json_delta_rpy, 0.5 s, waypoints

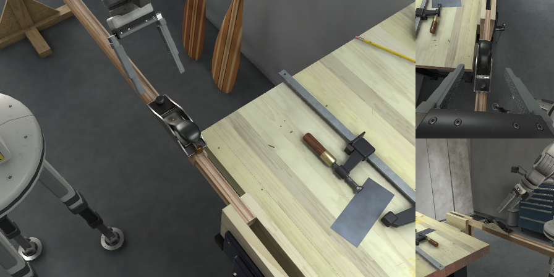R 404 -196 1083, 0 -66 -75, -100 0 0, 80. Camera 165 -693 1757, 30 42 -86, 81 -58 0

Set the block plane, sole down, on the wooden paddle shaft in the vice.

{"arm": {"position": {"x": -0.1, "y": 6.4, "z": 11.0}, "rotation": {"roll": -0.1, "pitch": 0.1, "yaw": -0.1}}}
